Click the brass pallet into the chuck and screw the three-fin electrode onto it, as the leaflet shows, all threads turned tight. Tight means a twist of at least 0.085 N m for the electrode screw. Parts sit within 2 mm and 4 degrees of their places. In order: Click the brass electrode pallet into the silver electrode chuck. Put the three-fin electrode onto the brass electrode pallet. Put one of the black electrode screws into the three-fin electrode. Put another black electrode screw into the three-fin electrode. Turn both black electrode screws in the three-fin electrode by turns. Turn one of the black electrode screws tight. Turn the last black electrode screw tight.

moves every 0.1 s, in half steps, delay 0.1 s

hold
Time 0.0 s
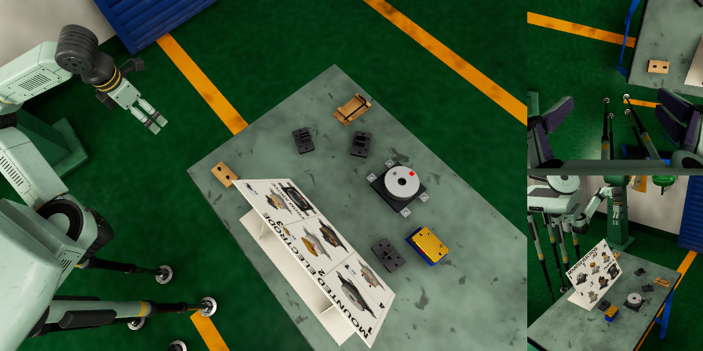C568 R399680365510599501574493433120e310656355

Re503508508
Re508522521
hold
hold
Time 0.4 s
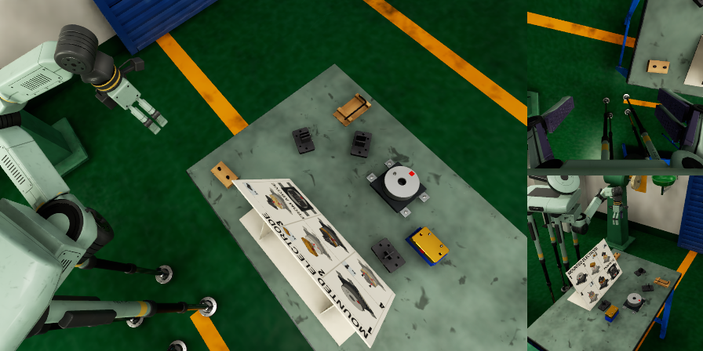C568 R399680365510599501574493433120e311658357

hold
hold
B501501499
B501502498
B502504496
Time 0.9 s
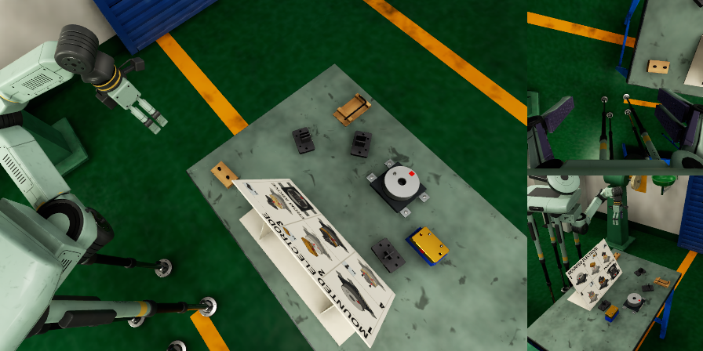C568 R399680365510599501574493433120e312659358

B504506494
B506508491
B506510489
B507512488
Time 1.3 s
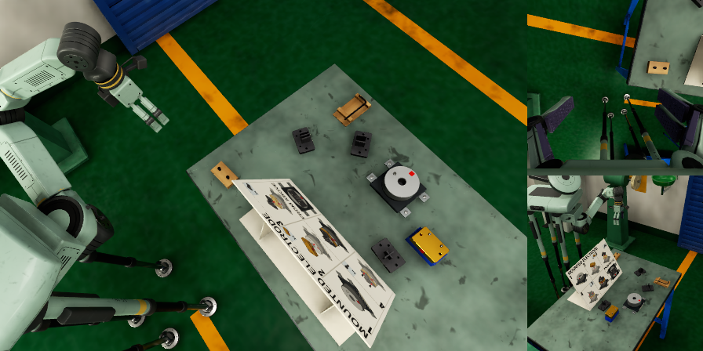C568 R400680367510599500572493431120e312659361

B508513487
B510515484
B511517482
B512519481
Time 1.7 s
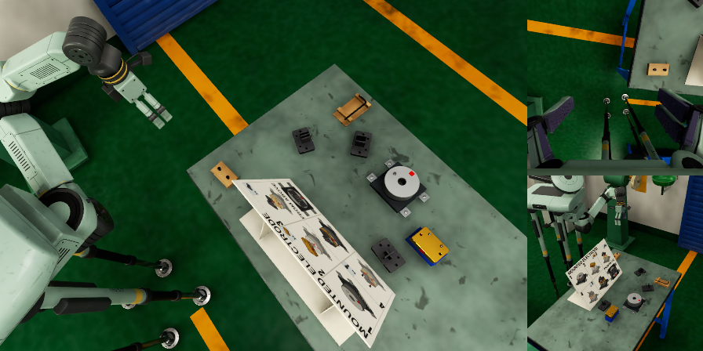C568 R402680370510599500570493428120e314659367

B513520479
B515522477
B516523475
B516525474
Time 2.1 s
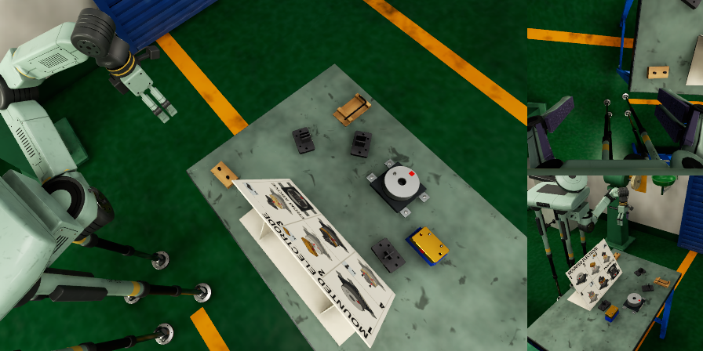C568 R406680375510599499564493424120e318659377

B517527472
B518528471
B520529469
B521530467
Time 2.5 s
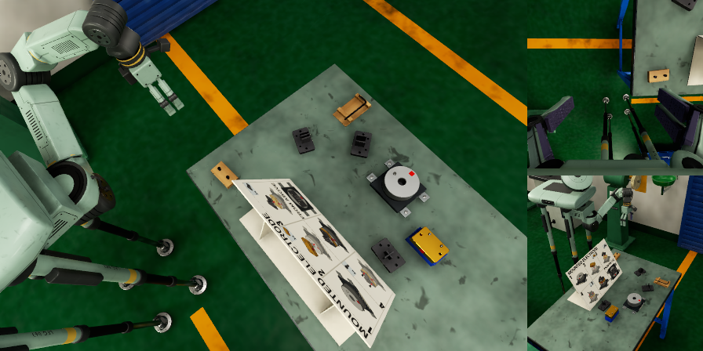C568 R411680380510599499557493418120e324659390

B522532466
B522534465
B523534464
B524536462
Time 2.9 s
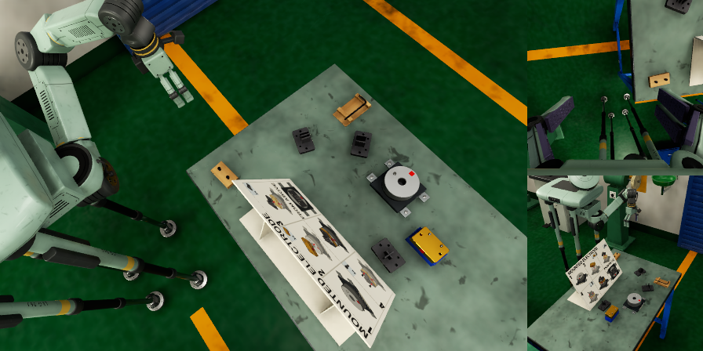C568 R418680387510599497549493413120e332659405

B525537461
B525537461
B527538459
B527539458
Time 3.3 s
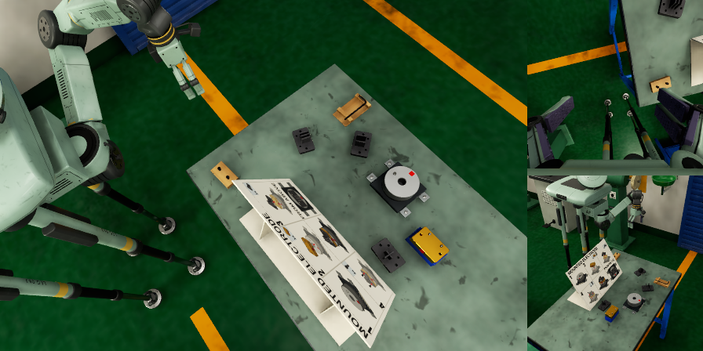C568 R427680392509599496538493408120e344659421

B528541456
B529542455
B529542456
B528542456
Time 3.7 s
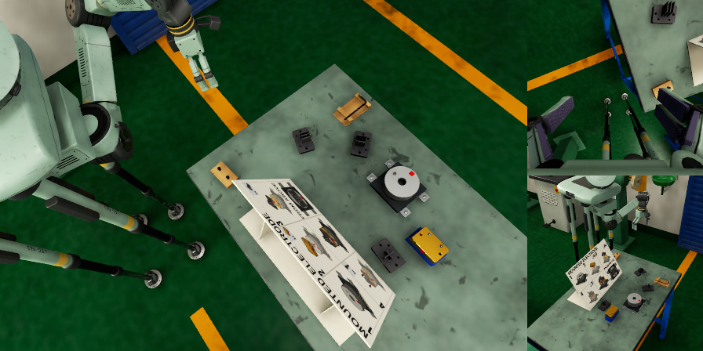C568 R438680398509599495525493404120e359659437

B529543454
B530544452
B530543454
B531544453
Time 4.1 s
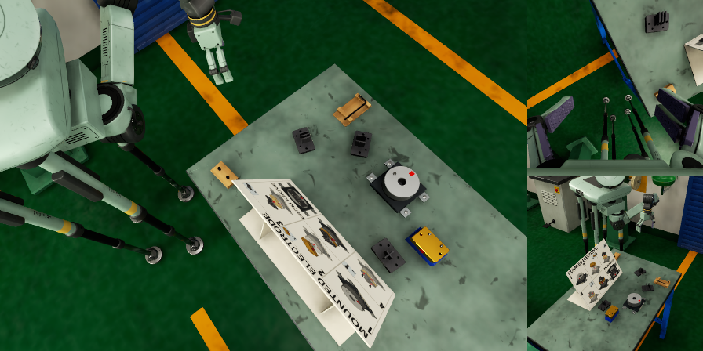C568 R450680402508599494512493401120e377659451

B531545452
B531545452
B531546451
B531545452
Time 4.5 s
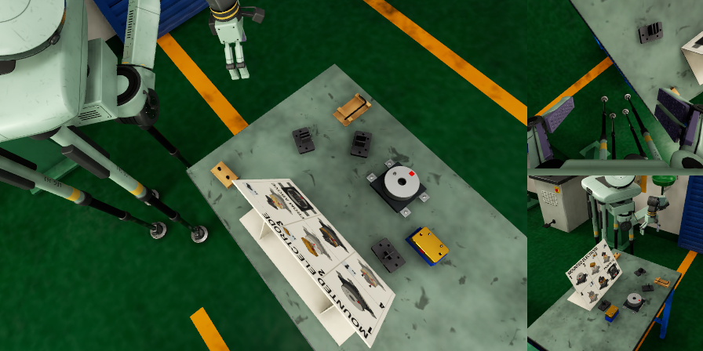C568 R463680404507599493497493400120e398659464

B531545452
B531545452
B532546451
B532545452
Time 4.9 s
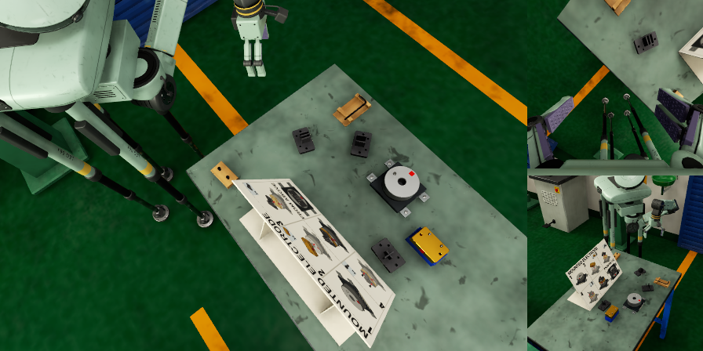C568 R476680405506599492482493402120e420659473

B532545451
B530545452
B530545452
B530543454
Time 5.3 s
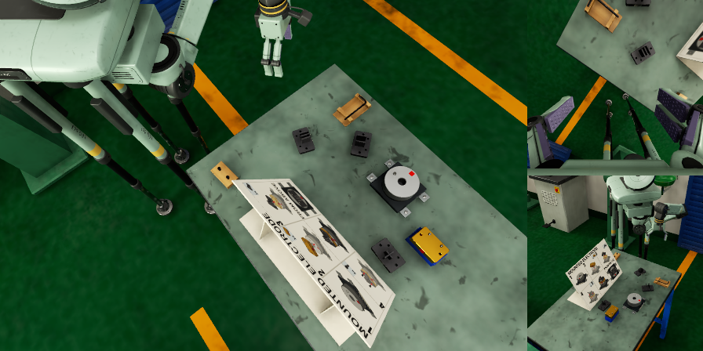C568 R488680403505600491470493405120e445659479

B530544453
B529543454
B529543455
B529542456
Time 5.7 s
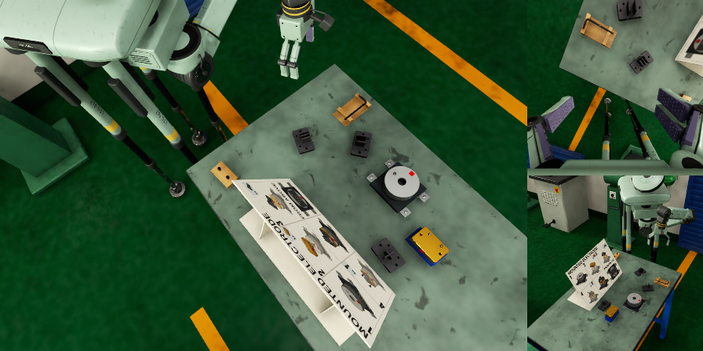C568 R502680400503599491455493411120e468659482

B528541456
B528540456
B527539458
B526539459
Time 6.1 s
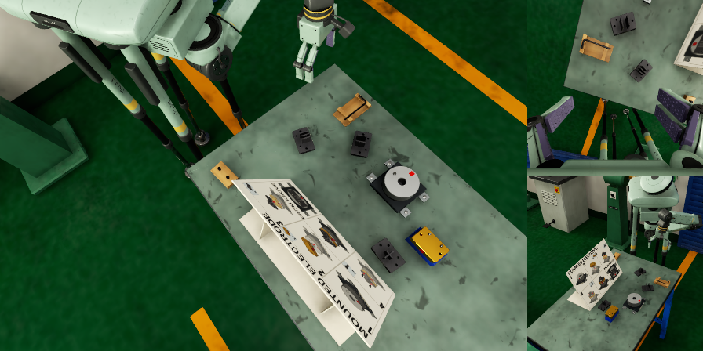C568 R513680396502599490444493417120e490659481

B525537461
B524536462
B523534464
B523534464
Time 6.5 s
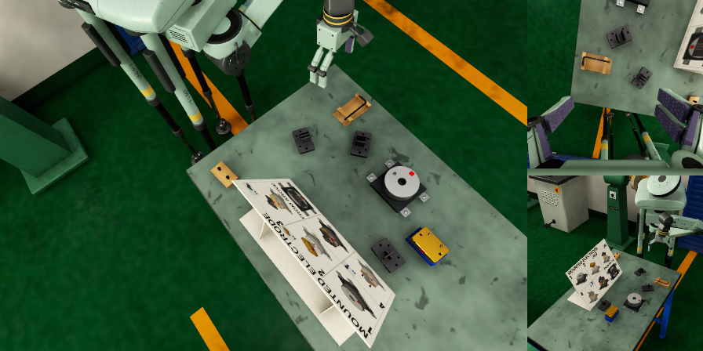C568 R522680390501599490435493425120e510659478

B522532466
B521532467
B520530468
B519528470
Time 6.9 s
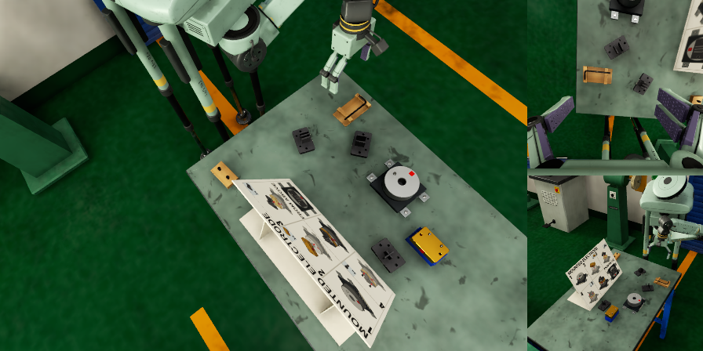C568 R530680385500599490427493432120e527659473

B518527471
B517526473
B516524475
B515523476
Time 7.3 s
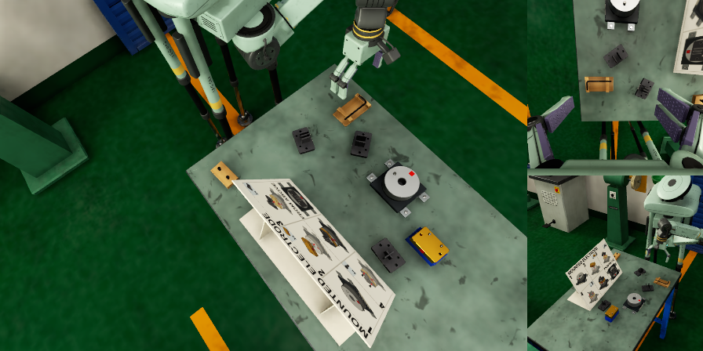C568 R536680380499599490422493438120e541659468

B514521478
B513520479
B511518481
B510516483
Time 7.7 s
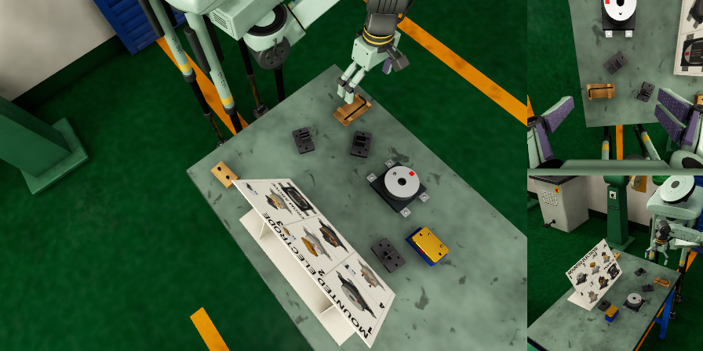C568 R540680376498599490418493444120e551659463

B509513486
B508512487
B507511489
B506509491
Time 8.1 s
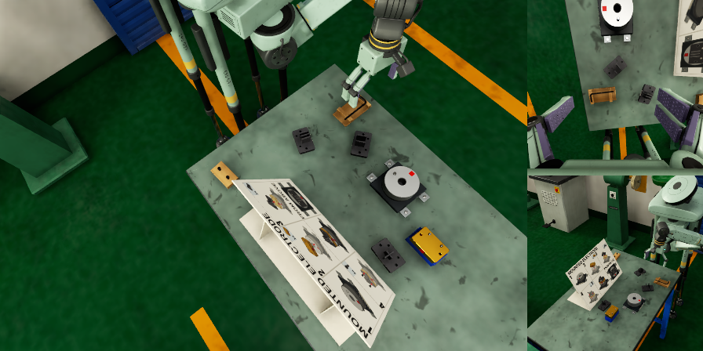C568 R542680373498599490415493447120e558659459

B505507493
B503505494
B502504496
hold
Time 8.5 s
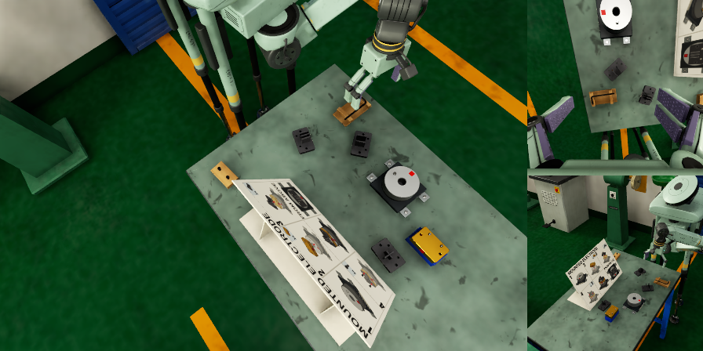C568 R544680371498599490414493449120e561659457

hold
hold
R505502486497500494495
R514508467491498489483
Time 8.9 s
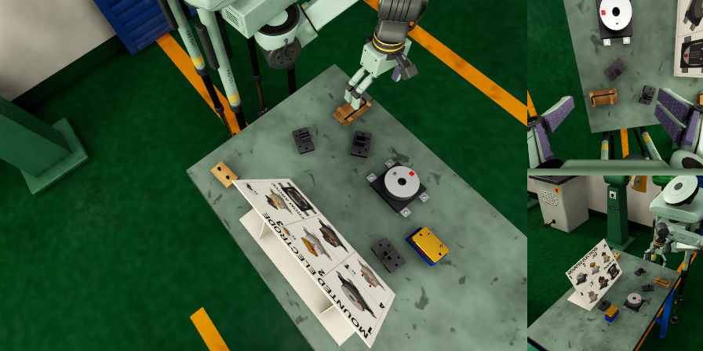C568 R544680371498599490414493449120e561659457

R521512444486496482500
R527514428480496477476
R534514412478496477500e508498464
R537514405479496478482e523520445
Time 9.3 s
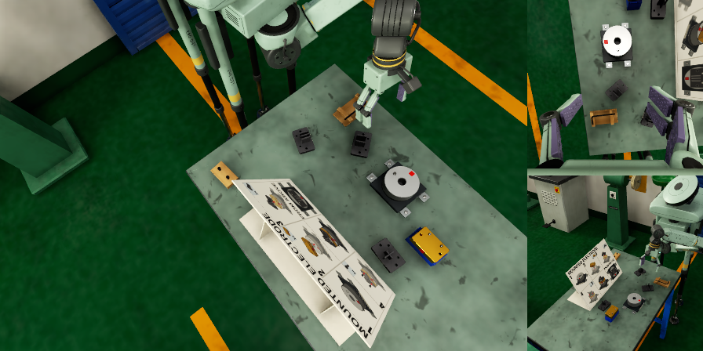C568 R549683358512597479415499447096e562657453

R537512405482496484500e523522435
R537512402484496488489e516516434
R537508402487496491500e517526424
R537508402488496495492e514530419
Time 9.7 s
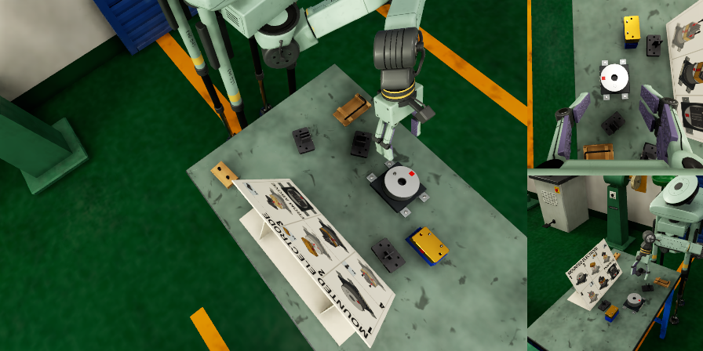C568 R557685337523592469417502445077e566660439

R537512402493496499500e506518422
R536514403496496502494e499510421
R535522405499496504500
R535532408503496506500
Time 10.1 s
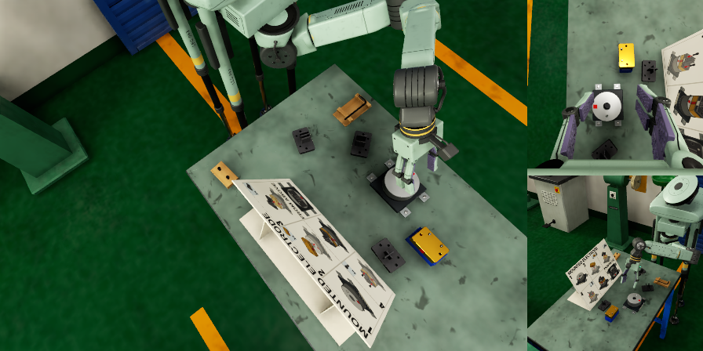C568 R565688316524591466418500442067e567664422

R533542409509496508500
R531546415512496508500
R530554419515496511500
R527556428516498512500
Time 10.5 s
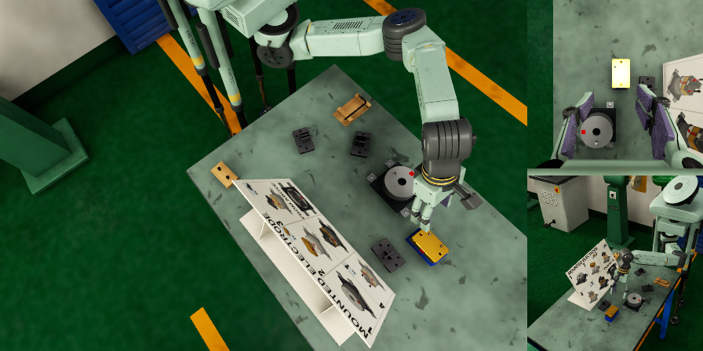C568 R572697297518595475420499440068e563667401

R522548442513498509500
R514534461509498505500
R507518480506498503500
R504508493
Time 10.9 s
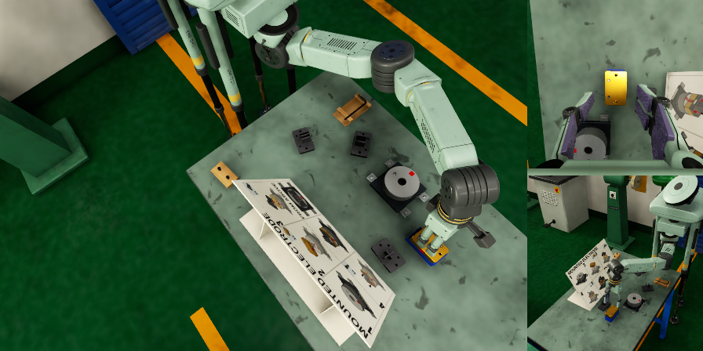C568 R576706286512598484421500439068e554672382

R501502499
hold
hold
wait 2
R500518500
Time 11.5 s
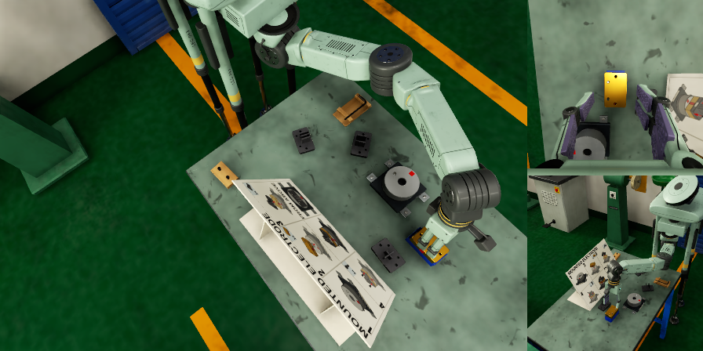C568 R576707286512598485421500438068e553673380

R500536497500502500496
R501554496
R500562497500502500492
R501556499
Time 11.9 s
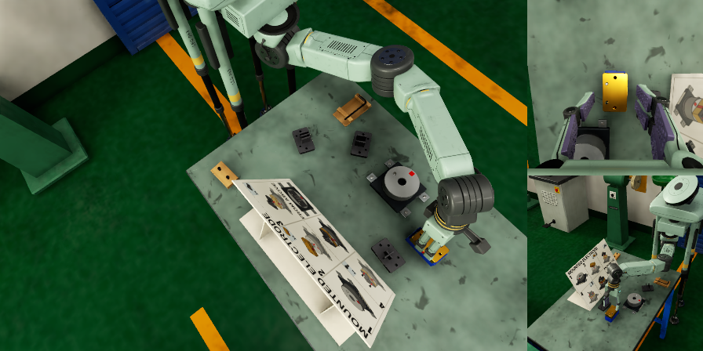C568 R576713285512598485421500439064e555676381

R500540500
R500520500
hold
hold
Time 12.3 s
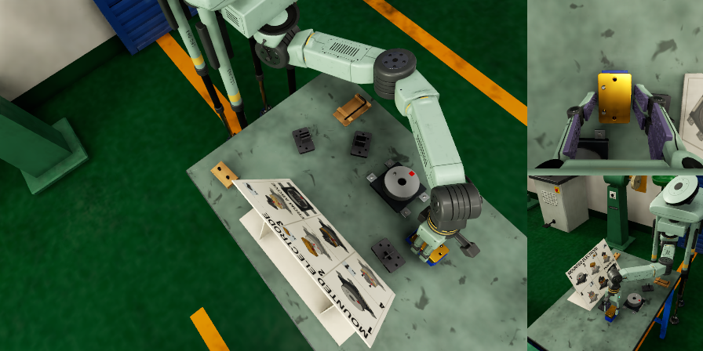C568 R576723285512598484420500439060e557680382

R500500500500500500479
hold
hold
hold
